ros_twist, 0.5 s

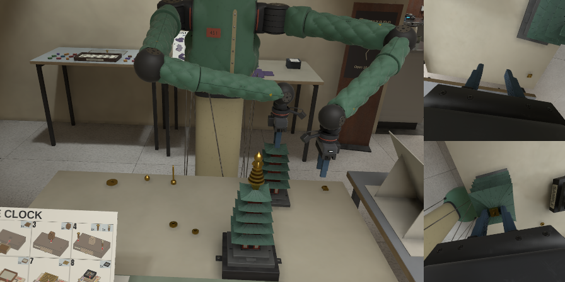R 534 236 263, 0 0 -100, 100 -3 0, 29. L 701 378 242, 0 0 -100, -100 4 0, 47. Base. Camera 1816 -12 889, -90 -1 -44, -2 100 3

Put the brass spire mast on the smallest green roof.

right_twist: {linear: {x: -0.013, y: -0.072, z: 0.059}, angular: {x: 0.00, y: 0.00, z: 0.09}}
right_gripper: {position: 0.029}
left_twist: {linear: {x: 0.000, y: 0.001, z: 0.000}, angular: {x: 0.00, y: 0.00, z: 0.00}}
left_gripper: {position: 0.047}
cmd_vel: {linear: {x: 0.000, y: 0.000}, angular: {z: 0.000}}
